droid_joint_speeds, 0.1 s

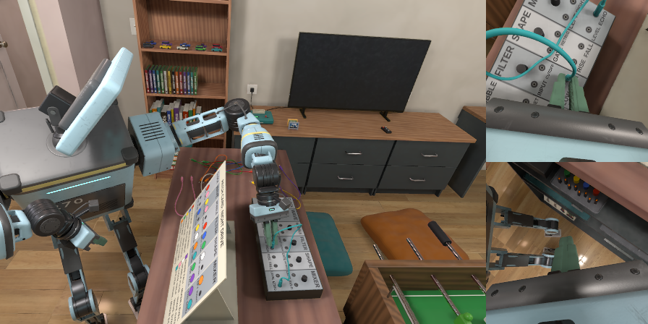R joints 139 30 -102 137 -78 45 -5, 283 9 61, -16 50 -85, 95 31 0, 0. L joints 2 110 22 104 101 -48 9, 548 452 72, 47 -12 -87, -26 -97 -1, 8. Torso joints 345. Base. Camera 1005 -9 781, -68 48 -55, 54 84 7

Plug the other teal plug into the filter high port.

[0.00, -0.01, 0.00, 0.00, 0.00, 0.00, 0.01, 1.00, 0.09, -0.17, -0.04, 0.07, -0.11, 0.10, 0.00, 1.00, -0.001, 0.000, 0.000, 0.00]
